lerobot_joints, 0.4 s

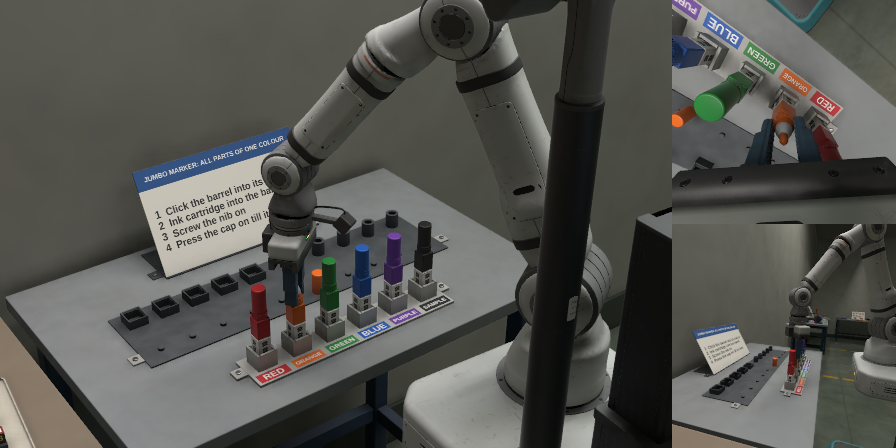R joints -33 19 123 0 38 169, 413 233 111, 0 0 -100, -70 72 0, 23. Torso joints 490. Base. Camera -820 907 1036, 74 -45 -49, -52 -85 -1
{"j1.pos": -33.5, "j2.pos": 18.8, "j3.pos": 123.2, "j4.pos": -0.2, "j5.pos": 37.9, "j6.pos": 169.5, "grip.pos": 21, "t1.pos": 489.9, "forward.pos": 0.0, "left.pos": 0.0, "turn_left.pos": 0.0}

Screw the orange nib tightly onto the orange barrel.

{"j1.pos": -33.5, "j2.pos": 18.8, "j3.pos": 123.2, "j4.pos": -0.2, "j5.pos": 37.9, "j6.pos": 169.5, "grip.pos": 31, "t1.pos": 489.9, "forward.pos": 0.0, "left.pos": 0.0, "turn_left.pos": 0.0}
